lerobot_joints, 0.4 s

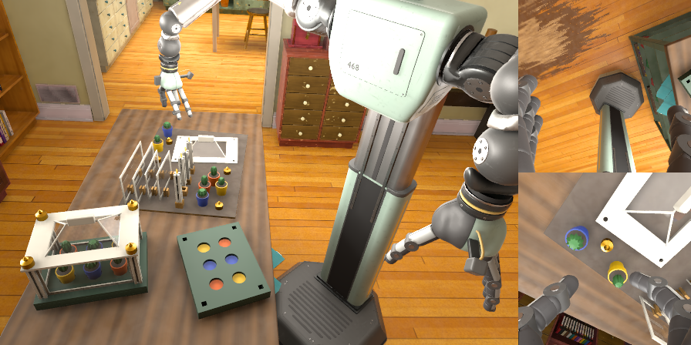R joints 19 102 -56 89 -49 10 -4, 316 -688 164, 7 -3 -100, -1 100 -3, 52, tips 0 -36 145, 23 103 129, 0 33 146, -23 103 129. L joints 143 61 -139 115 -81 21 -110, 449 381 378, -1 0 -100, 40 -92 0, 126, tips 0 76 145, 23 -74 147, 0 -74 147, -23 -74 147. Torso joints 925. Base. Camera 931 440 847, -56 -56 -61, -74 67 6
{"right_j1.pos": 19.5, "right_j2.pos": 101.9, "right_j3.pos": -56.1, "right_j4.pos": 89.1, "right_j5.pos": -49.4, "right_j6.pos": 10.3, "right_j7.pos": -4.5, "right_grip.pos": 41, "right_thumb_x.pos": 0.0, "right_thumb_y.pos": -36.3, "right_thumb_z.pos": 145.0, "right_index_x.pos": 23.0, "right_index_y.pos": 102.9, "right_index_z.pos": 128.7, "right_middle_x.pos": 0.0, "right_middle_y.pos": 33.0, "right_middle_z.pos": 146.2, "right_ring_x.pos": -23.0, "right_ring_y.pos": 102.9, "right_ring_z.pos": 128.7, "left_j1.pos": 143.4, "left_j2.pos": 60.7, "left_j3.pos": -138.8, "left_j4.pos": 115.4, "left_j5.pos": -80.5, "left_j6.pos": 21.3, "left_j7.pos": -110.4, "left_grip.pos": 100, "left_thumb_x.pos": 0.0, "left_thumb_y.pos": 75.7, "left_thumb_z.pos": 144.9, "left_index_x.pos": 23.0, "left_index_y.pos": -74.1, "left_index_z.pos": 146.5, "left_middle_x.pos": 0.0, "left_middle_y.pos": -74.1, "left_middle_z.pos": 146.5, "left_ring_x.pos": -23.0, "left_ring_y.pos": -74.1, "left_ring_z.pos": 146.5, "t1.pos": 924.7, "forward.pos": 0.0, "left.pos": 0.0, "turn_left.pos": 0.0}

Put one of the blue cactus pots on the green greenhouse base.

{"right_j1.pos": 17.8, "right_j2.pos": 88.4, "right_j3.pos": -49.3, "right_j4.pos": 65.6, "right_j5.pos": -59.9, "right_j6.pos": 11.1, "right_j7.pos": -20.7, "right_grip.pos": 43, "right_thumb_x.pos": 0.0, "right_thumb_y.pos": -36.3, "right_thumb_z.pos": 145.4, "right_index_x.pos": 23.0, "right_index_y.pos": 102.7, "right_index_z.pos": 128.1, "right_middle_x.pos": 0.0, "right_middle_y.pos": 35.3, "right_middle_z.pos": 146.3, "right_ring_x.pos": -23.0, "right_ring_y.pos": 102.7, "right_ring_z.pos": 128.1, "left_j1.pos": 143.5, "left_j2.pos": 60.8, "left_j3.pos": -138.8, "left_j4.pos": 115.5, "left_j5.pos": -80.6, "left_j6.pos": 21.3, "left_j7.pos": -110.4, "left_grip.pos": 100, "left_thumb_x.pos": 0.0, "left_thumb_y.pos": 75.8, "left_thumb_z.pos": 144.9, "left_index_x.pos": 23.0, "left_index_y.pos": -74.1, "left_index_z.pos": 146.5, "left_middle_x.pos": 0.0, "left_middle_y.pos": -74.1, "left_middle_z.pos": 146.5, "left_ring_x.pos": -23.0, "left_ring_y.pos": -74.1, "left_ring_z.pos": 146.5, "t1.pos": 924.8, "forward.pos": 0.0, "left.pos": -0.1, "turn_left.pos": 0.0}
